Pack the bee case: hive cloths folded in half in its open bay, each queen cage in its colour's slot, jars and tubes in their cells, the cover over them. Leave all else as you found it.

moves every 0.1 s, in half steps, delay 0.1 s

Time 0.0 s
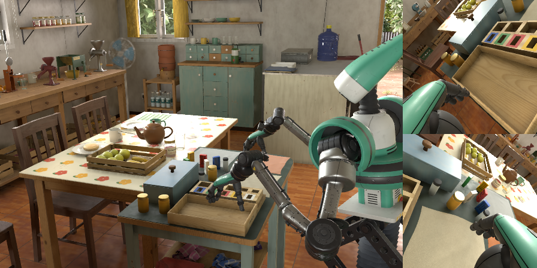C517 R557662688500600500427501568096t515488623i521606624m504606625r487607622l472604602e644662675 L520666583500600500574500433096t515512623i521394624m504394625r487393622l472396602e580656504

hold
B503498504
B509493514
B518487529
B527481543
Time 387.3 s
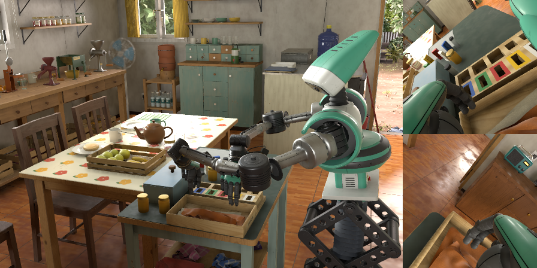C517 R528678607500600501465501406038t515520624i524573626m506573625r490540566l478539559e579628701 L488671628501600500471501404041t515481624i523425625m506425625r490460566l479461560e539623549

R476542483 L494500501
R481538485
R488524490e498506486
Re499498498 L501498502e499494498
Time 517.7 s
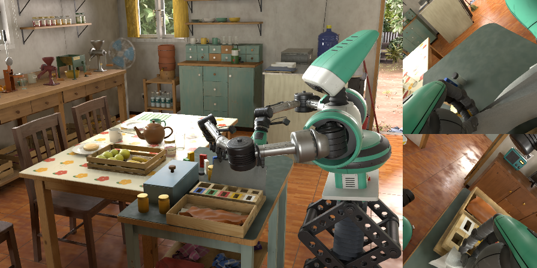C517 R559664663500600500465500406000t517543622i525553626m503546623r490543556l478542551e619617748 L515664679500600500465500406000t518453621i524438625m506439625r490457556l478458551e532621578

R480528454 L476528454
R477526453 L474526455
R477524453 L473524453
R476522454e455506471 L471520454e504504467
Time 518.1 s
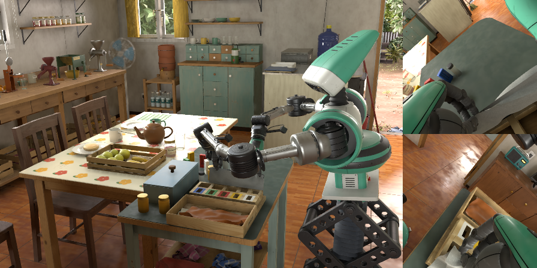C517 R554670654500600500465500406000t517543622i525553626m503546623r490543556l478542551e610620743 L510670670500600500465500406000t518453621i524438625m506439625r490457556l478458551e533624571

R475518452 L471518454e504502471
R472516451 L467516454e505502473
R472516451 L468516453e507504472
R469514450 L466514452e506504475
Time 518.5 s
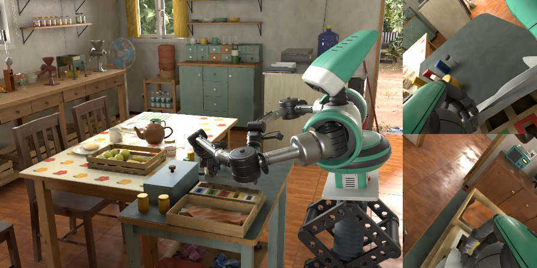C517 R548674644500600500465500406000t517543622i525553626m503546623r490543556l478542551e600622736 L505674660500600500465500406000t518453621i524438625m506439625r490457556l478458551e534625566

R471512450 L468512451e506504475
R474512450 L468510453502500499500e507502477
R476510450 L470508452
R475506448498500501500 L472506451
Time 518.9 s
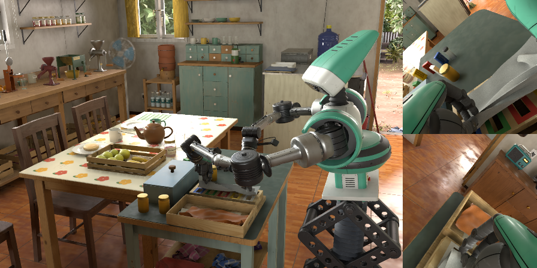C517 R542676634500600500465501406000t517543622i525553626m503546623r490543556l478542551e592623727 L499676651500600500465500406000t518453621i524438625m506439625r490457556l478458551e535625561

R477506447 L475506448
R479504448 L476504450
R481504447 L476502450
R481502447 L476500451
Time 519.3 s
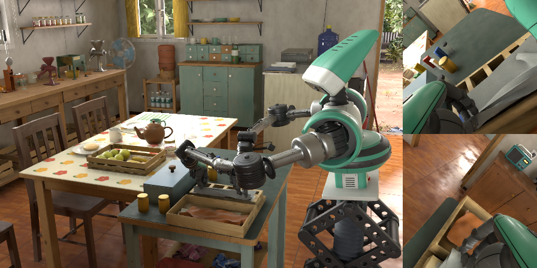C517 R537678624500600500465500406000t517543622i525553626m503546623r490543556l478542551e586625718 L494678640500600500465500406000t518453621i524438625m506439625r490457556l478458551e536626556

R484500448 L478500451
R485500450 L481500451
R485500450 L481500451
R485502450e479494452 L480500454e506492479
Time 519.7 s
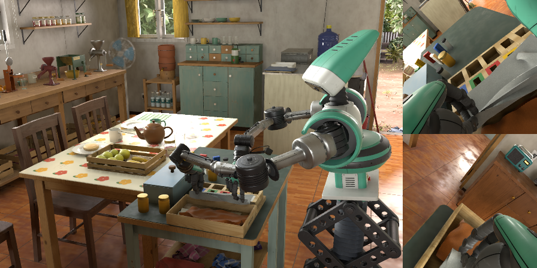C517 R533678614500600500465500406000t517543622i525553626m503546623r490543556l478542551e581625709 L490678630500600500465500407000t518453621i524438625m506439625r490457556l478458551e538625551

R485506452 L480506454
R486512453 L481510456
R487516455 L483516460
R489520459 L484520463
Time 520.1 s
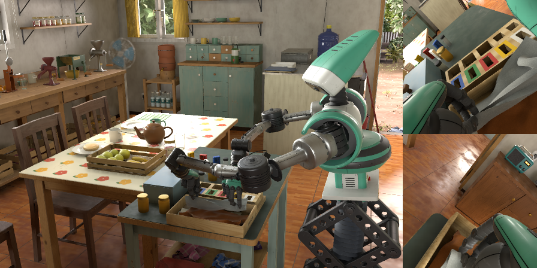C517 R530680604500600500465500406000t517543622i525553626m503546623r490543556l478542551e577626699 L486680621501600500465500406000t518453621i524438625m506439625r490457556l478458551e539625548

R489524463 L484524468
R491528467 L486528471
R495530476 L490528480
R498526486 L494526487
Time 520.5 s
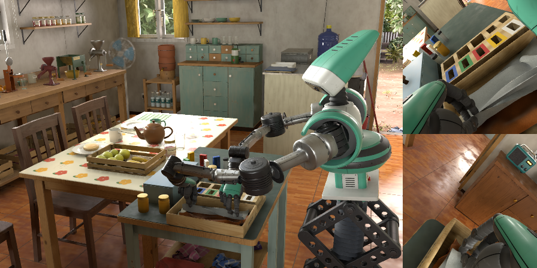C517 R527685597500600500465500406000t517543622i525553626m503546623r490543556l478542551e577629692 L484685614501600500465500406000t518453621i524438625m506439625r490457556l478458551e540627547

R501516493 L496516495
hold
hold
hold
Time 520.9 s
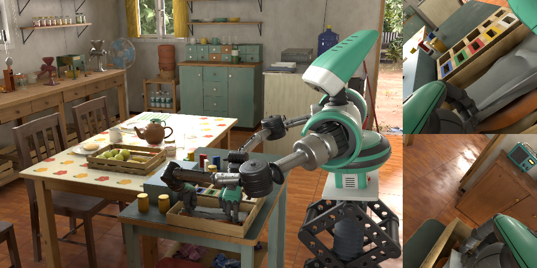C517 R527688596500600500465500406000t517543622i525553626m503546623r490543556l478542551e577630691 L484688613501600500464500407000t518453621i524438625m506439625r490457556l478458551e540628548

Rt501516493i496488495m502493496r500500501l500500501
Rt500507497i497495497m503499498r500499502l501498502
Rt498497501i498502499m503508501r500499505l500499504
Rt498493503i499504500m503511502r500498505l500498505
Rt498492503i500503500m502509502r500499504l500499504
Rt499494502i500503500m502506501l500500502
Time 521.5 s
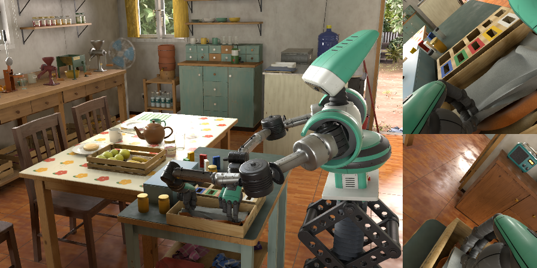C517 R527688596500600500465500406002t515538624i523556625m506555625r490541561l478540556e577630691 L483688613500600500465500406000t518453621i524438625m506439625r490457556l478458551e540628548

Rt500495500i500505500m501505500r500500502l501500502 Lt500490496i498510497m500508497r500501501l500500501
Rr500500502 Lt499500499i499506498m500505498r500501502
Lt498511503i499502500m500501500r500501505l501502505
Rr500500502l500500502 Lt497515503i500501500m500499500r500502506l501503507
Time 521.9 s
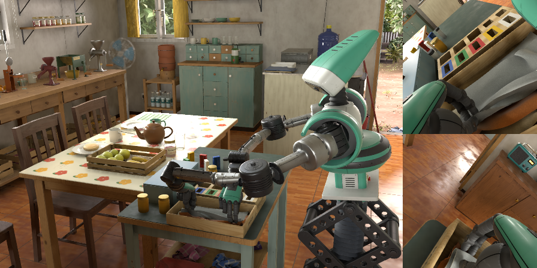C517 R527688596500600500465500406014t515532625i523561626m507561625r490541563l479539558e577630691 L483688613500600500465500406000t517454621i524439625m506439625r490458557l478458552e540628548

Lt498515503i500499501m500498501r500501504
Lt499508502r500500502l500501504
Rt500496500i500504500m500504500r500499501 Lt500506500i500495500m500496500r500500502
Lt500503500m500496500
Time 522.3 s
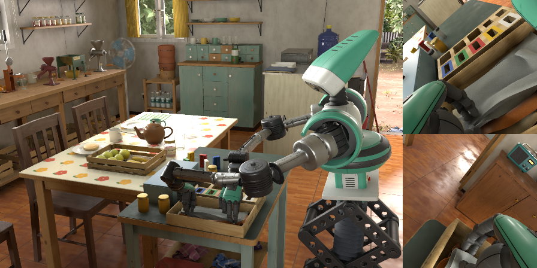C517 R527688596500600500465500406015t515532624i523562626m507562625r490541565l478539560e577630691 L483688613500600500465500406016t515469625i524439626m506438625r490459563l478461559e540628548

Lr500500502
Lr500500502
Rt500496500i500504500m499504500 Lt500504500i500496500m500496500
Lr500501501
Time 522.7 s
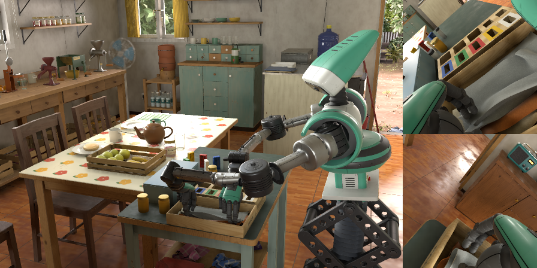C517 R527688596500600500465500406023t515528624i523566626m507566625r490540566l478539560e577630691 L483688613500600500465500406023t515472624i524434625m506434625r490459565l478461559e540628548

Lr500501501
Rm500501500
hold
hold
R500494500 L500492500
